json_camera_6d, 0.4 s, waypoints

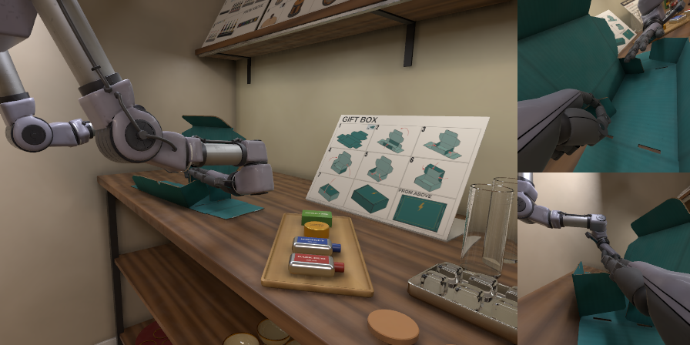R -169 79 932, -62 69 38, -34 -67 66, 30, tips 56 104 75, 30 143 97, 5 153 102, -20 145 97, -44 122 85. L -309 19 1141, 13 99 7, -99 13 -1, 0, tips 33 -78 95, 26 -108 120, 5 -41 64, -11 -38 58, -27 -36 54. Base. Camera 266, 1 -98 -18
{"right": {"position": [-0.169, 0.079, 0.932], "rotation": [-0.709, -0.275, -0.650, -0.344, -0.670, 0.658], "gripper": 0.030, "thumb": [0.056, 0.104, 0.075], "index": [0.030, 0.143, 0.097], "middle": [0.005, 0.153, 0.102], "ring": [-0.020, 0.145, 0.097], "little": [-0.044, 0.122, 0.085]}, "left": {"position": [-0.309, 0.019, 1.141], "rotation": [0.014, 0.071, -0.997, -0.992, 0.127, -0.005], "gripper": 0.000, "thumb": [0.033, -0.078, 0.095], "index": [0.026, -0.108, 0.120], "middle": [0.005, -0.041, 0.064], "ring": [-0.011, -0.038, 0.058], "little": [-0.027, -0.036, 0.054]}, "base": [0.000, 0.000, 0.000]}

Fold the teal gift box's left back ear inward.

{"right": {"position": [-0.175, 0.095, 0.926], "rotation": [-0.686, -0.375, -0.623, -0.311, -0.623, 0.718], "gripper": 0.030, "thumb": [0.056, 0.104, 0.075], "index": [0.030, 0.143, 0.097], "middle": [0.005, 0.154, 0.102], "ring": [-0.020, 0.145, 0.097], "little": [-0.041, 0.106, 0.099]}, "left": {"position": [-0.339, 0.002, 1.144], "rotation": [-0.045, 0.099, -0.994, -0.992, 0.111, 0.056], "gripper": 0.000, "thumb": [0.033, -0.078, 0.095], "index": [0.027, -0.116, 0.117], "middle": [0.005, -0.041, 0.064], "ring": [-0.011, -0.037, 0.058], "little": [-0.027, -0.036, 0.054]}, "base": [0.000, 0.000, 0.000]}
